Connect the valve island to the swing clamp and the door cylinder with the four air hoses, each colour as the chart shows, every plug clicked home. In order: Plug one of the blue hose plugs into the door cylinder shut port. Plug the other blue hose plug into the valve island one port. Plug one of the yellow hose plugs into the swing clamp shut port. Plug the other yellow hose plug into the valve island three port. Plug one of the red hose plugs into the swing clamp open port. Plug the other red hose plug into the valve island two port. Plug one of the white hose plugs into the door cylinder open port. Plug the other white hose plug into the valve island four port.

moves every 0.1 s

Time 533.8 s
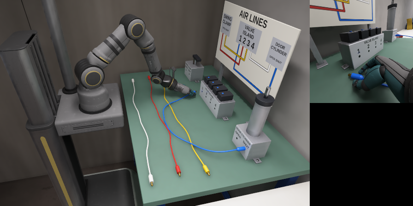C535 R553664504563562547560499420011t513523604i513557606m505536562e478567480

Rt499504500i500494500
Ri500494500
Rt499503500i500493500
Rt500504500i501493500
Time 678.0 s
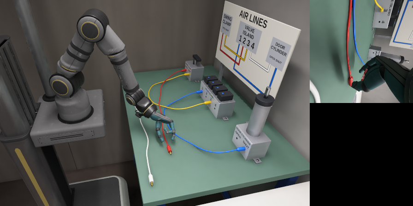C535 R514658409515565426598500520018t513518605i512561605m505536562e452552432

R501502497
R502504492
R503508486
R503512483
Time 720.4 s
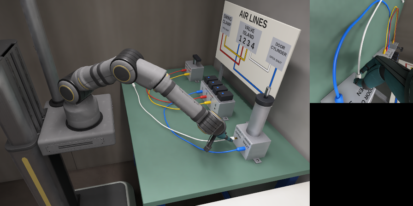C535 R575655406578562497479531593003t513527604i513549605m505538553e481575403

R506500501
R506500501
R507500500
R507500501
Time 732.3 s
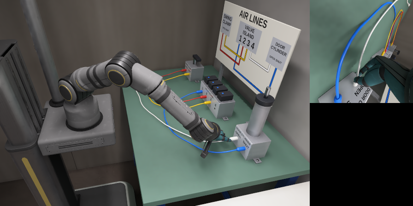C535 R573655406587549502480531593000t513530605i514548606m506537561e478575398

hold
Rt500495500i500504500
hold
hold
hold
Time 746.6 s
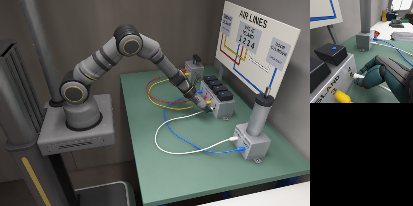C535 R566655456563571532528517406003t511529604i513551606m506538553e479566436

Rt506522491i505476489
Rt506523490i505476488
Ri505476489
hold
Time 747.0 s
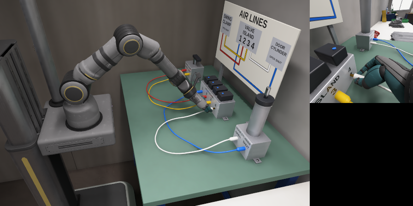C535 R566655456563571532528517406002t511529604i513550605m506538553e479566436

R499500500
R495501499
R491501498
R488501497t505521492i504479491
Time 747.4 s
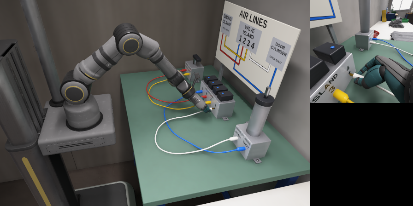C535 R564656456563570532528517406002t513529604i513550605m506538553e478565436

R487500496t504514496i502486495m500500499
R488500496t504511496i502489496
hold
Rt501512496
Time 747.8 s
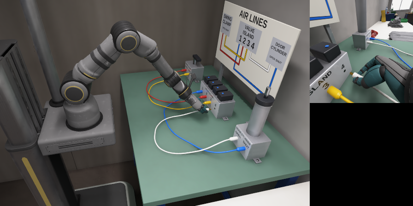C535 R560656455564570532528517406003t516528605i513550605m506538552e476563435

R499500499
hold
hold
hold
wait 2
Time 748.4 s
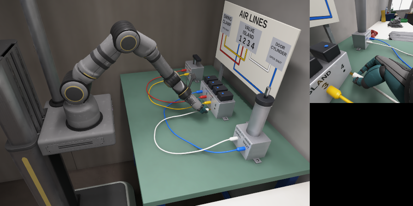C535 R560656455564570532528517406003t515528605i513550605m506538552e476563435

R503499500500498501500
R506498501
R508498501500497502500
R508498501500497502500
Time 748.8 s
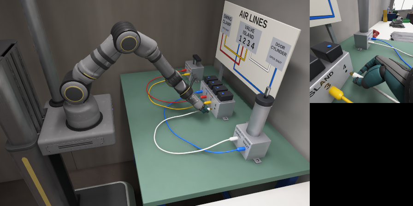C535 R562655455562571533530518406003t515528605i513550605m506538552e477563435

R508499501
R507499501t499512496
R507499501
R507500501
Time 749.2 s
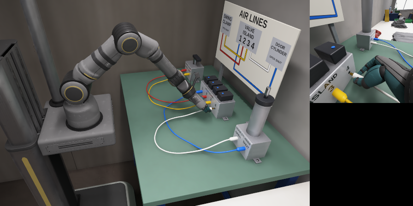C535 R565655456560572534531518407003t514528604i513550605m506538552e478564435

R506500500
R506499500
R506498500
R506498501
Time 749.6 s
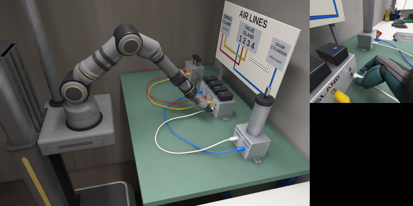C535 R566655456560572534531518407003t513529604i513550605m506538552e478565435

R506499502t502512496i502487495m500500501
R505500502t503515495i503484494
R505500502t503517494i503482493
Rt504519493i504480492
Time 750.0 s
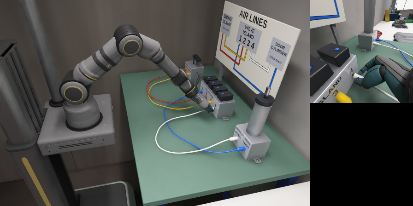C535 R568655456560572534531518407002t513529604i513550605m506538553e479566435

Rt504521491i504478490
Rt505523490i505476489
Rt504523490
hold
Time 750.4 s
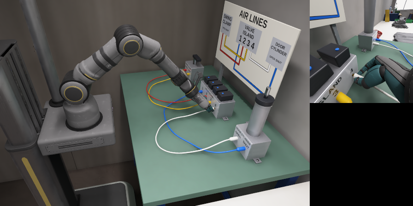C535 R568655456560572534531518407002t513530604i513550605m506538553e479566435

R501500500
hold
hold
R501500500
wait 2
R501500500
hold
Rt503519493i504481492
Rt501507498i501492498
Rt500499500i500501500
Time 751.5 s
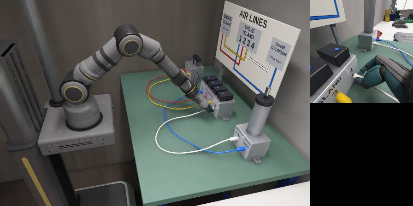C535 R567655456560572534531518407002t513529604i513550605m506538553e479566435

Rt500499500i500501500
Rt500498500i500501500
Rt500498500i500502500
Rt500495500i500505500m500500501
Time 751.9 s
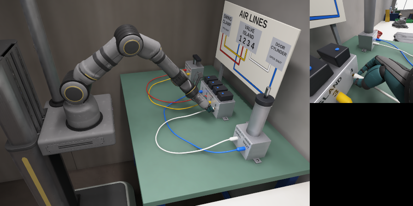C535 R568655456560572534531518407007t513526604i513553606m506538553e479566435

Rt500494500i500507499m500498503
Ri500505500m500497505
Rt500498500i500502500m500499505
Rm499500505
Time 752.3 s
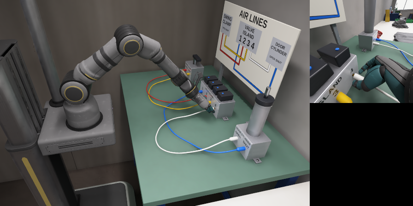C535 R568655456560572534531518407013t513521604i513558606m506536558e479566435

R498500500500501498500m499501505
R496500500501502496500m500501503
R494501500502504492500m500500502
R492502499503505490500m500500501
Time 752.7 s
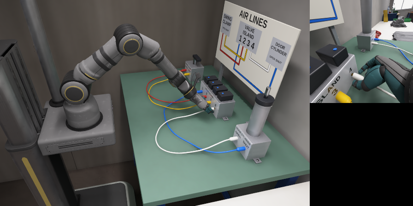C535 R566655456566567533530518406013t513521605i513558606m505536562e479566436

R490503498503507487500
R489503498504508485500
R489503498504508485500
R490502499504507486500
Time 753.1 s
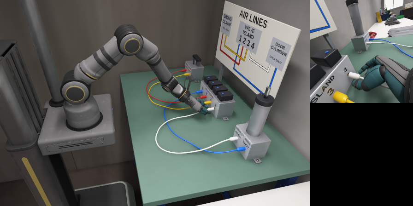C535 R563656455579553530524517404013t513521605i513558606m505536562e479567439

R491502498503505489500
R493501499502504491500
R495501499
R498500499
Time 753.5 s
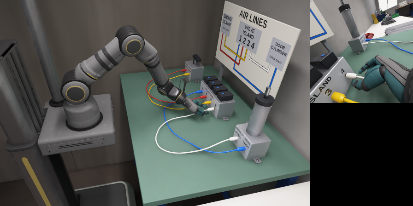C535 R561656455585545527521517404013t513521605i513558606m505536562e479568440

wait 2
R501500499t500501500i500499500
R502501499500501500500t500506499i500494499m500500499
Rt500502500i500497500m500501500
Rt500504500i500495500
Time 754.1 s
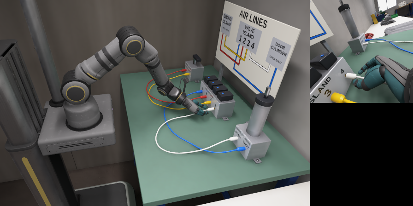C535 R561656455586545526521517404008t513524604i513554605m505536562e480569441

Rt500503500i500496500m500500501
Rt500504500i500495500
Rt499504500i500495500
Rt500504500i501495500
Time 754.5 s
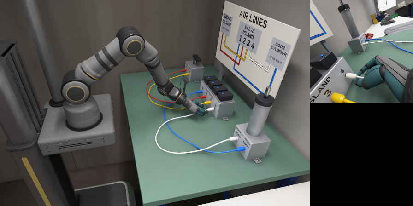C535 R561656455586545526521517404003t513528604i513550606m505536563e480569441

Rt500504500i501495500
Rt500504500i501494500
Rt500504500i500499500
Rt500505500i500500499
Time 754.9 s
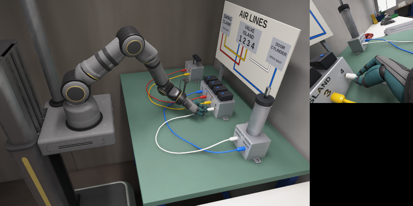C535 R561656455586545526520517404000t513530605i514547606m505536563e480569441

Rt500506500i500500499
Ri500499499
Rt501509497i502487496m500500499
Rt501510496m500500498
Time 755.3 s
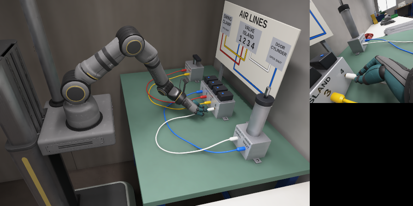C535 R561656455586545526521517404000t512532606i514546606m505536562e480569441

Rm500500497
R502499500i502487496
R502498500m500500498
R503498500
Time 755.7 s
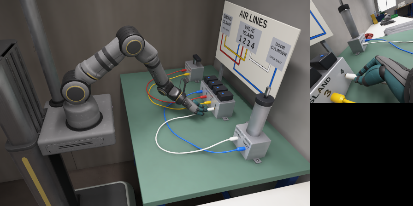C535 R561656455586545526520517404000t513531605i514545606m505536559e480569441

R503498500
R504498501
R505498501
R506499501
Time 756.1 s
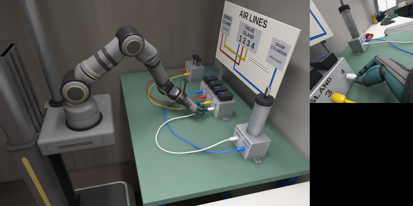C535 R561656455585545526520517404000t513531605i514545606m505536559e480569441

hold
hold
hold
R506499501
R508499501
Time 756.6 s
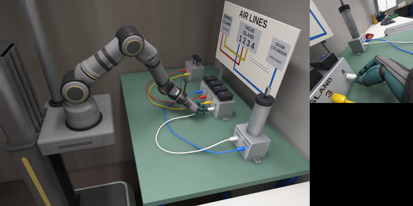C535 R562656455585545526520517404000t513531605i514545606m505536559e480569441

R509499501
R510500502
R511500502
R511500502
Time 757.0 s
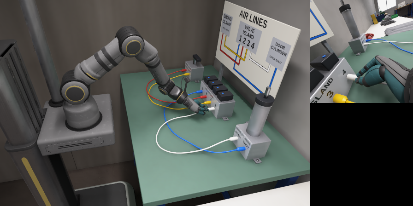C535 R562655455585545526520517404000t510532605i514545606m505536559e480569441

R511500502
hold
hold
hold
R505501501
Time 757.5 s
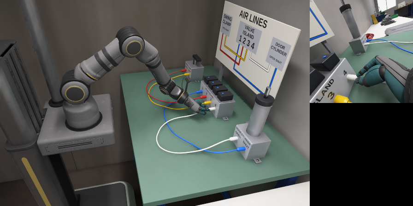C535 R563655455586545526520517404000t509532605i514545606m505536559e480569441

R502501500i502488496m500500501
R500501499t504505499i501494498
R498501499t503495500i499506500m500500502
R498501499t503488500i499515500m500500503
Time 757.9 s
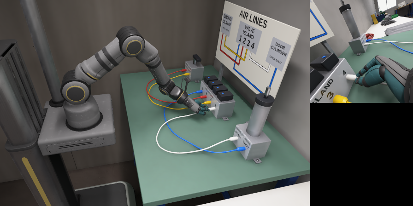C535 R563655455586545526521517404000t511529605i514545606m505536560e480569441

Rt503487499i499519500
Ri499515498
Rt500495500i500506499
Rt500499500
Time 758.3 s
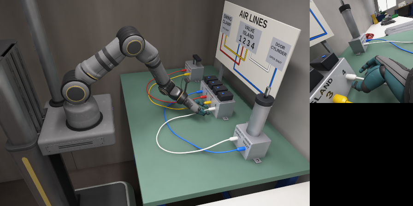C535 R562656455586545526521517404018t513518604i513561605m505536562e480569441

R499499499
R494494497i500499500
R489487496
R482478494
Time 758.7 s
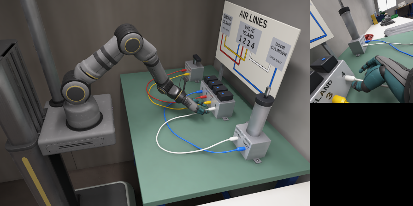C535 R560653454586545526521517404017t513518604i513561605m505536562e478567440

R477472492t500497500i500502500
R471466490t500491500i500508500
R467461490t500486500i500513500
R465458489t500483500i500516500
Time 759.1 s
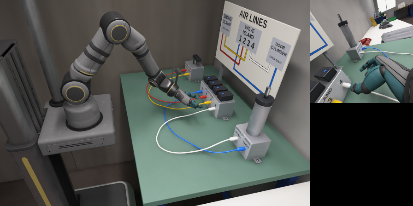C535 R549641451586544526521517404031t513509605i513570606m505536562e468556437

R464457489i500512500
R466460489
R469464490
R475470491
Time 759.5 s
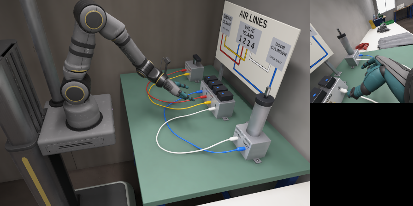C535 R537627447586544526521517404046t513499604i513579606m505536562e450545433

R481476493
R489485496
hold
hold
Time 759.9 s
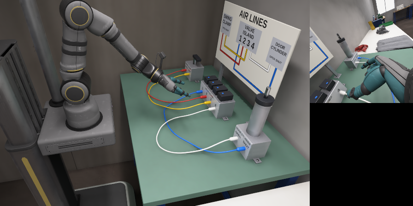C535 R533622446586545526521517404046t513499604i513579606m505536562e440542431

hold
hold
hold
hold
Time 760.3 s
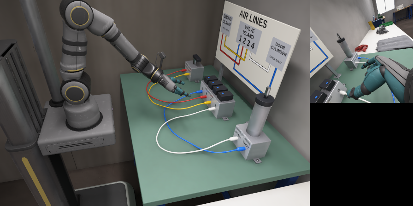C535 R533622446586545526520517404046t513499604i513579606m505536562e440542431

hold
hold
hold
hold
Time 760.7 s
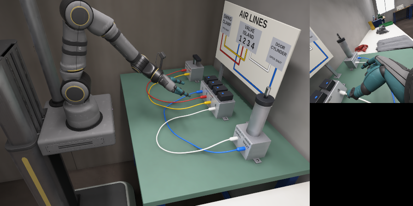C535 R533622446586545526520517404046t513499604i513579606m505536562e440542431

done
